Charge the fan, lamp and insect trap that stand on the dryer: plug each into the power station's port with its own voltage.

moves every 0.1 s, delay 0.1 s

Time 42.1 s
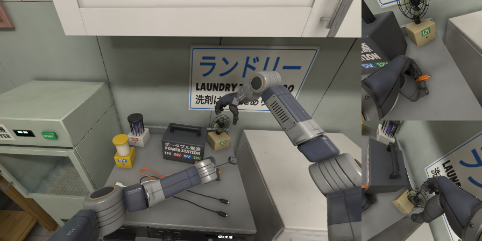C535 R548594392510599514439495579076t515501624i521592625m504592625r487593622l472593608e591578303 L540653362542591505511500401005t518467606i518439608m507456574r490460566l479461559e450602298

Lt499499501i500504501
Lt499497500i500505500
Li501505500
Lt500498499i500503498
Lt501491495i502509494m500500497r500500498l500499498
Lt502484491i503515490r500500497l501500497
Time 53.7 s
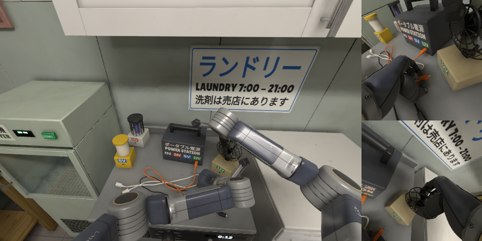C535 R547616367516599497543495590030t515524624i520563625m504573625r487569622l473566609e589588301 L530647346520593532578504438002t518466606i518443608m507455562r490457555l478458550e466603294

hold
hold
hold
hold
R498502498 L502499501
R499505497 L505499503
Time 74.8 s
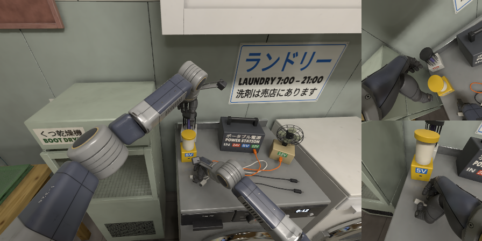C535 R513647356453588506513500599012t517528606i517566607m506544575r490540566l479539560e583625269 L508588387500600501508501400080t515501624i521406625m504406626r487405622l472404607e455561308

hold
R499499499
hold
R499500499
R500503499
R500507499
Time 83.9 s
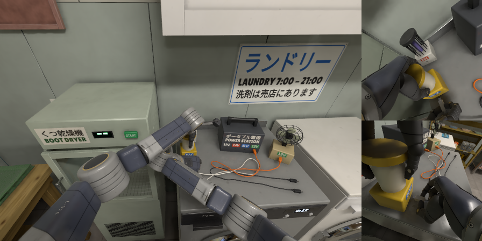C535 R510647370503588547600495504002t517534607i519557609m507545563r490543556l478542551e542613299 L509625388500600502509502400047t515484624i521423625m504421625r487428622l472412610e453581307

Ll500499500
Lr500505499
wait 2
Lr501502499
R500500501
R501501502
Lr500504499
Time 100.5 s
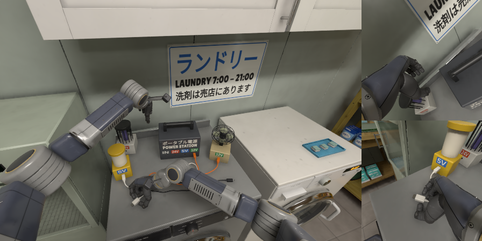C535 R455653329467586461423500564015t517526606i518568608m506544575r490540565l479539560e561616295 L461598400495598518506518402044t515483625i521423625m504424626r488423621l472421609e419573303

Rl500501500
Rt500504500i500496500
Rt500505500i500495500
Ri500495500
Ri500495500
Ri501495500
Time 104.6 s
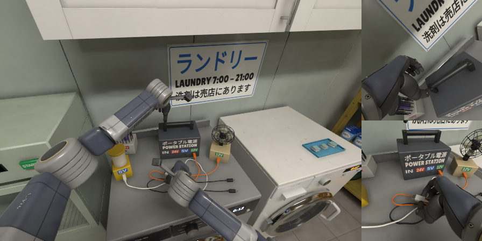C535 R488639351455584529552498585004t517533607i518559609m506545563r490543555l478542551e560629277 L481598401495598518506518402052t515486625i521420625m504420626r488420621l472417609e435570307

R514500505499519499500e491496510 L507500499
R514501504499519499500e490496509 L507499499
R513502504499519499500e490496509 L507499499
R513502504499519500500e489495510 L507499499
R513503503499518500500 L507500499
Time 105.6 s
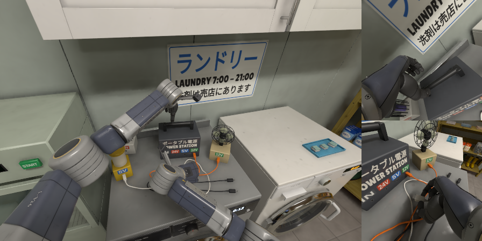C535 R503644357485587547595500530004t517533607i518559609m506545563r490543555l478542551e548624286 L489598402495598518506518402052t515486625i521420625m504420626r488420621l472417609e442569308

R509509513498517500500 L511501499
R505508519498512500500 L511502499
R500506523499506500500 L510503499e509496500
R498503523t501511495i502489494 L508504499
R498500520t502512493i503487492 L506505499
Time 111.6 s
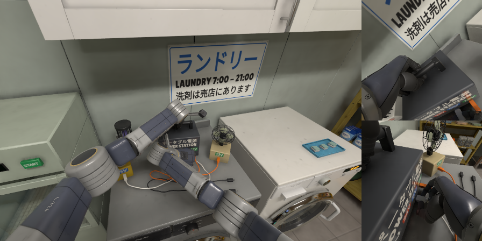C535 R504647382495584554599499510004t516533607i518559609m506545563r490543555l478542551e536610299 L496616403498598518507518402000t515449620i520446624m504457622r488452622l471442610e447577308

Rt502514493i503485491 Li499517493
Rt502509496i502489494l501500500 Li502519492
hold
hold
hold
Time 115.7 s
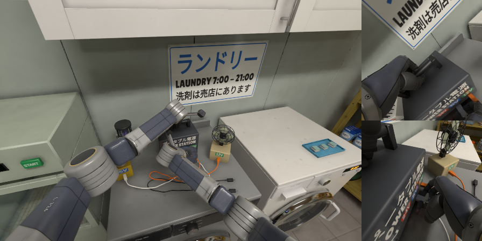C535 R504647385483584551595500531004t518533607i518559609m506545563r490543555l478542551e543615297 L494616403496598519508519402000t518445619i515439626m504454623r488452622l471443609e447577308

R499500502
R499500503500498501500 L510521491
R499500504501497501500
R499500505501496501500 L511521490
R499500505500496501500
R498500504500497501500
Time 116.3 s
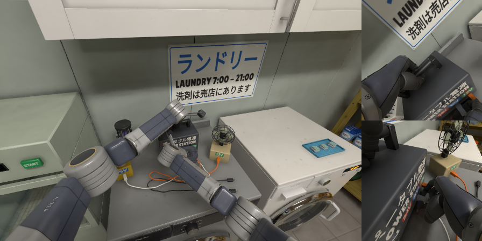C535 R504647386480584550594501535004t517533607i518559609m506545563r490543555l478542551e545615297 L494616403496598519508519402000t518445619i515439626m504454623r488452622l471443609e447577308

hold
hold
R498499502
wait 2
R498499503500498501500
R498499503500497501500
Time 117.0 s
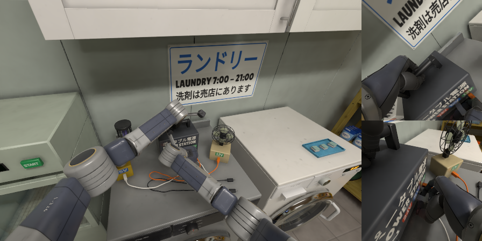C535 R504647387479584550593502536004t517533607i518559609m506545563r490543555l478542551e545615297 L494616403496598519508519402000t518445619i515438626m504454623r488452622l471443609e447577308

R498499503500497501500
R498499503500497501500 L511521491
hold
hold
R499499500t501515492i503485491 L510517494t500487493i504520494m501504499r500504498
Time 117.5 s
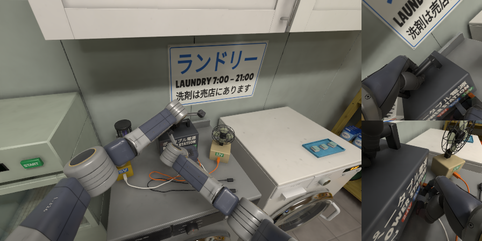C535 R504647387478584549592502538004t517533607i518559609m506545563r490543555l478542551e546616297 L494616403496598519508519402000t518445619i515438626m504454623r488452622l471443609e447577308

R500499498500500500500t500505498i501494498 L509512496497501501500t500496498i502507499m500501500r500501499l501500500
Rt500499500i500501500 L506506497499501501500t500501500i500499500m500499500r500499500l500499500
R500499499t500497501i499502500 L504500497t499502500i499498500m499498500r500497500l500497500
Rt500496500i499503499 L501494498500500501500t499503500i499496500m500496500r500497500l500498500
Rt500495500i499504500 L499489498501499500500t499504500i499496499m500496500r500496500l500497500e498493501
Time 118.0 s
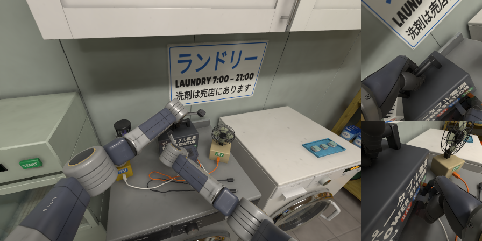C535 R504647385478584549592502538008t517530607i518561609m506545563r490543555l478542551e545616295 L494615402496598518508518402000t518448620i515435627m504451623r487450622l471441609e446577307

Rt500493500i499510499m500499505r500498504l500498503 L497489498t498519503i501491499m500485501r500481501l500492500
Rt500497499i499510499m500499506r500499503l501497505 Lt497533504i502487499m500472501r500472501l502485500
Ri499510499m500500507r500498507l500499503 Lt497537502i504489499m500473500r501482499l501484500
Rm500500506r500499503l501499505 L501501498t499520501i503496499m501486500r501491498l500488500
Rm500500505 Lt499505500i503501500m500497501r500498499l500494500
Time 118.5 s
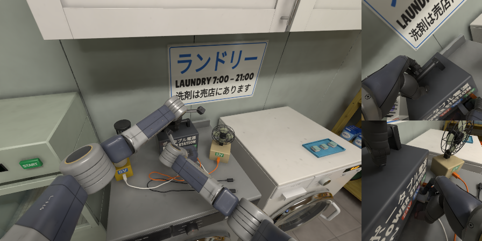C535 R503647385478584550592502539016t517526606i517569607m506544570r490541562l478540555e546616296 L493613403496598519508519402049t515486624i519422625m504422624r488425622l472423609e445575308

Rr500500502l500499504
Ri499503501m500500502l500500502 Lm500501501
Li501500500
Ri499502501r500500502 Lt500496500i501504500m500504500r500505500l500504500
R503502499498503498500 L500501500500497500500t500495500i501505500m500505500
R504502498497505495500i499501501r500500502 L500502502500494501500m500505500r500505500l500504500
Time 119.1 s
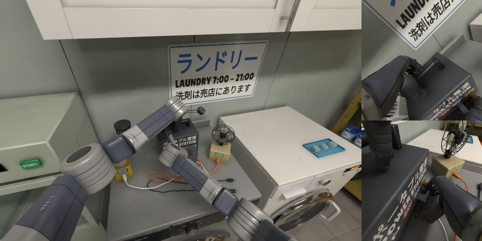C535 R504647385478584549592501538016t517526606i517570607m506544574r490541564l479539559e545615296 L493613403496598519509519402041t515482624i521426625m504425625r488426622l472423609e446575308

R504502498496505494500 L500503503500493501500t500496500i500505500m500505500r500505500l500505500
R504501498496505494500i499501501r500499501 L500502502500493501500t500497500i500505500m500505500r500505500
Ri499501501 L500501500500495501500t500497500i500505500m500505500r500505500l501505500
Lt500497500i500505500m500505500r500506500l501505500
L500500498500500500500t500497500i500505500m500505500r500506500l500505500
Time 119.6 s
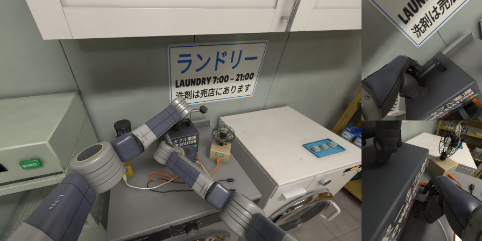C535 R505647385489588546595495532016t517526606i517569608m506544574r490540566l479539559e540612298 L493614404493598518519519404028t515476624i521433625m504433625r488434622l472430609e452574307

Ri499500501 Lt500496500i500505500m500505500r500506500l500505500
Lt500496500i500505500m500505500r500506500l500505500
Rt500504500i500495500 Lt500496500i500505500m500505500r500506500l500506500
Ri501494499 L500499499t500496500i500505500m500505500r500506500l500506500
Ri501494499 Lt500496500i500505500m500506500r500506500l500506500
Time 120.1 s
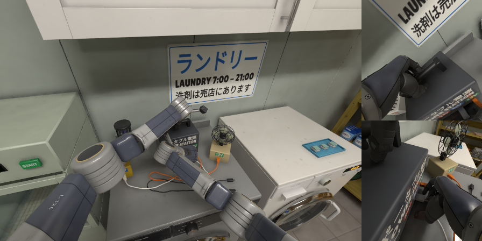C535 R505648385490588546595495532013t517527606i517566609m506544574r490540566l479539559e541612298 L493614404493598517519519404015t515471624i521441626m504441626r488443622l472438609e451574307

Rt501502500i501494499 Lt500496500i500505500m500506500r500505500l500506500
Ri501495500 Lt500496500i500506500m500506500l500506500
Rt500502500i500495500 Lt500496500i500501499
Rt500503500i500501500 Lt500495500i500501499l501501499
R499499498t500504500 Lt500495500
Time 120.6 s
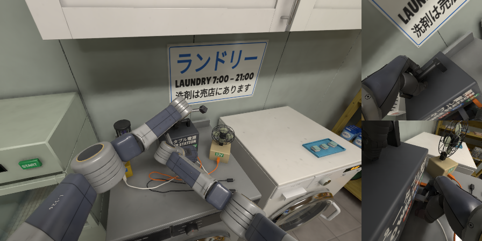C535 R505648385489588546595495532006t518531606i518560608m506544574r490540566l479539559e541612298 L493614404493598517519519404003t515465624i521445626m504449626r488449622l472446610e451574307

Rt500503498i501494497 Lt500495500
Rt501509495i502486493m500500497r500500498l500500498 Lt500495500
Rt502515492i504481489r500500497 Lm500501500r500501500l501500500
Rt502517491i504482489m500500497l501500497 Lt501492497i499506498m500503498r500504500
Ri504482489m500500497r500500497 Lt502481491i499512495m501506497l500501500
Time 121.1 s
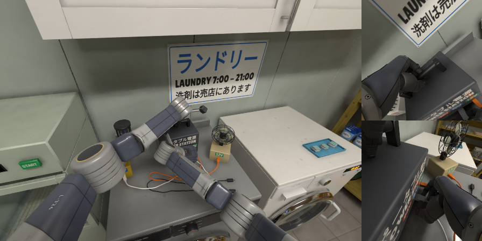C535 R505648385489588546595495532004t518532606i518559608m506544571r490540564l479539558e541612298 L493614404493598517519518404000t515459624i521445626m504450626r488450622l472444609e451574307

Rt502518490m500500497r500500497l501501498 Lt504471484i498518492m501509495l500502499
Rm500500497l500500498 Lt503474486l501503499
Rm500500497r500500497l500500498 Li500517492l501503499
Li503519492r500501499l502503499
Rm500500497r500501497l500501498
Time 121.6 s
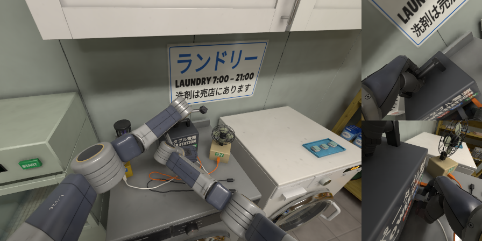C535 R505648384489588546595495532004t518533607i518559608m506544567r491540560l479540554e541612298 L493615404493598517519518404000t515455622i517446625m504453624r488452622l471444609e451574307

L500498498
R500499500 L501502497l501503499
R499499501501499500500t501518489m500501498r499501499l500501498 L501508496499500500500
R498498502 L502513495
R498498503501498500500 L502515494498500500500t502478488
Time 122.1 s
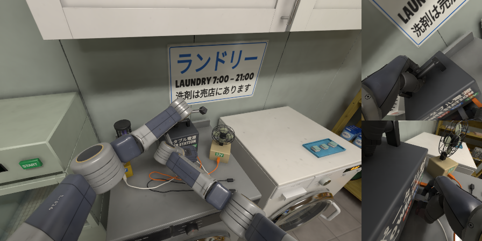C535 R505648385489588546595495532004t518533606i518559608m506544564r490541557l479541552e541612298 L493616404493598518519519404000t516453622i520446625m505453624r487453621l472445609e451575307

R498498503r500501499 L503516493497500500500t502478489
R497498503500498501500 L504520492496499500500t504476487i500519492l501501500
R497498503500498501500 L504521492r501504498
R498498503
R498498503501499500500 Lr501504498
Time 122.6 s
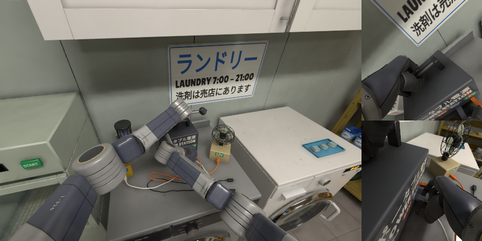C535 R504648386488588546594495534004t518533606i518559608m506545563r490542556l478541551e541612299 L492616405494598518519519404000t516452621i519444626m505453624r487453621l471443610e452575308

hold
R499498502
hold
hold
hold
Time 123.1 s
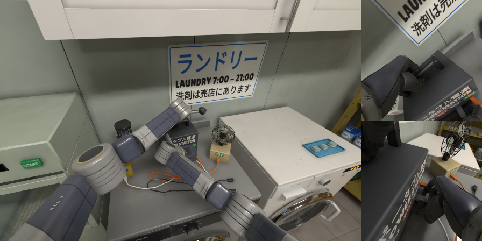C535 R504648387488588546594495535004t518533606i518559608m506545563r490542556l478541551e541612299 L492616405494598518520518404000t516452621i518444626m505453624r488453621l471444609e452575308

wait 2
R500498500500500500500 L505518493
R501499499 L504516494497500501500
R501499498 L503514496498500501500
R502499497 L502511497
R502500497499500500500 L502511497
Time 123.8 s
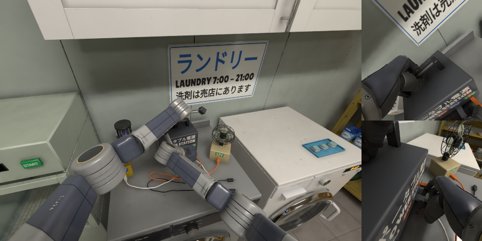C535 R504647386488588547594495535004t518533607i518559608m506545563r490542556l478541551e541612299 L492616405494598517520518404000t516452621i518445625m505453624r488454621l472444609e452575308

hold
hold
hold
Li501518492
L502511498
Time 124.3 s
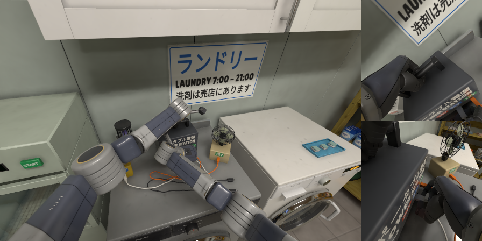C535 R504647386488588546594495535004t518533607i518559608m506545563r490542556l478541551e541612299 L492616405494598517520518404000t515453622i518445625m505454623r488455620l472445609e452575308

hold
hold
Li503519492r500501500l500501500
hold
hold
R501500499e502498502 Ll500501500
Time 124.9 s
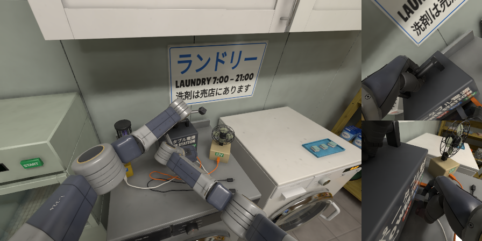C535 R505648386488588546594495535004t518533607i518559608m506545563r490542556l478541551e541613299 L492616405494598518520518404000t516453622i520445625m505454623r488455621l472445609e452575308

R502500499500501500500 L501511498498500501500
Ll500502500
hold
hold
Ll501502499
L500511500
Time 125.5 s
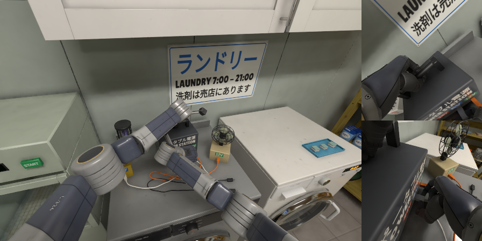C535 R505648385488588546594495534004t518533607i518559608m506545563r490542556l478541551e542612300 L492616405493598518519519404000t516453621i520445625m505454623r488456620l472447609e451575309

Lt504476486
R500501501 Lr501501499
hold
R500501502
Ll501500500
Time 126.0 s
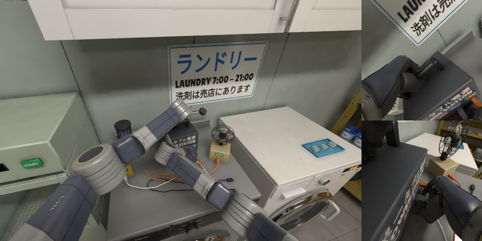C535 R505648386488588546594495534004t518533607i518559608m506545563r490542556l478541551e542612300 L492616405493598518519519404000t516452621i520446625m505454623r489456620l472448609e451575309

Lt504476487r500499500
hold
R501500500 Ll501501500
R501500498
R501501497
R501501498 Ll500502499
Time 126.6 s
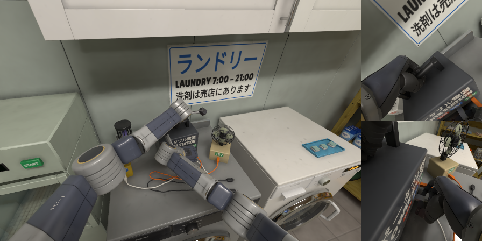C535 R505648385488588546594495534004t518533607i518559608m506545563r490542556l478541551e542613299 L493616405493598518519519404000t516453621i520446625m505454623r489455620l473447609e451575308

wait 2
Ll501501500
Rt500510495i502490495 L499509500t502487495i500509497m500503499
R500500500t499500500i500499500 L499507501t500499500i500500501m500501500l500501500
Rt500498500i500501500 L499503501499500500500t500501500i500498500m500498500r500498500l499498500
Rt500497500i500503500 L499499500t500502500i500497500m500497500r500497500
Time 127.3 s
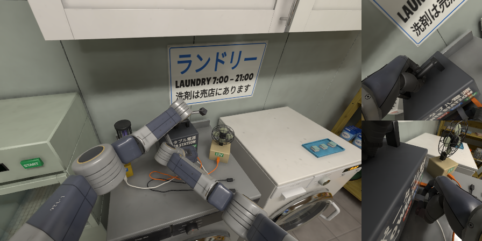C535 R505647385488588546594495534005t518533607i518560609m506545563r490542556l478541551e542613299 L493616405493598518519519404000t516454622i520445626m504454624r489455620l472448609e451575308

R500500500t500496500i499504500 L499495498t500503500i500495500m500495500r500495500l501497500
Rt500493500i499509499m500499503r500499502l500499501 L499490497500499500500t499510501i500493500m500487501r500490501l500492500
Rt499494501i499507499m500500506l501497503 L499490497501500500500t499523502i500486500m500481503r499479502l500483500
Rt500498500m500500506r500499506l500498505 L498494497t499531500i500484499m500481501r499476502l500478500
Rm500500506r500499504 Lt500522500m500487500r499484501
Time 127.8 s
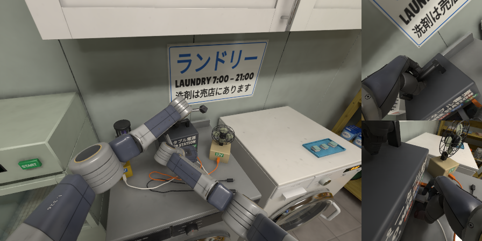C535 R505647384488588546594495534016t517525607i517567608m506544567r490541558l479539553e542613298 L493613403493598519519520404020t515471624i520433626m504438625r488438621l472434609e449574307

Rt500501499m500499505l500500503 Lt500508500i501494500m500489500r500489500
Rm500499504r500500502 Lt500498501r500495500l500497500
Rr500500502l501500502
Rr500500502 L500500498
Rm500500501r500500502l500500502
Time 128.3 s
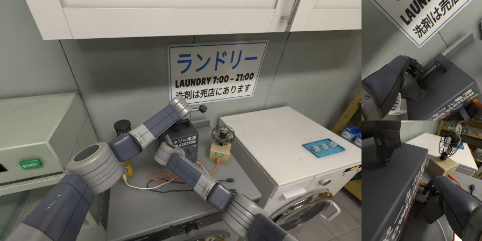C535 R505647384489588546594495534015t517526606i517568607m506543573r490540564l479539558e542613298 L492613403493598518519519404044t515483624i521424626m504424625r488424622l472421609e449574308

Rr500500502l500500502
R501500500500499500500t500505500i500496500r500500502
R502500500500498500500
R502500500500498500500i500495500
R501500500500498500500t500502500i500495500
R500500501500498500500t500497500i501496500
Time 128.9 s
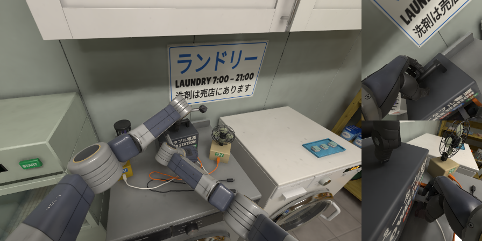C535 R505648384488588546593494536008t517530606i518563608m506543574r490540566l479539559e543613298 L492613403493598518519519404044t515483624i521424626m504424625r488424622l472421609e449574308

Ri501495500
Ri501495500
Ri500495500
Ri500495500
Rt500504499i500497498m500500499r500500499
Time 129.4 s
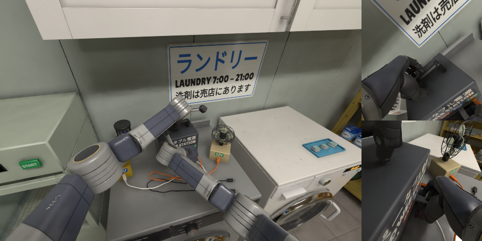C535 R505648385487588545593494537008t517527606i518557608m506543574r490540566l479539560e543613298 L492613403493598518519519404044t515483624i521424626m504424625r488424622l472421609e449574307

Rt501512496i502491494m500500497r500500497l500501498
Rt501518492i503486489l501500497
Rt502517492i504485489m500500497r500500497l501501497
R500499500t502518491i504481488m500500497r500500497l501501498
R499499501m500500497r500500497l501500498
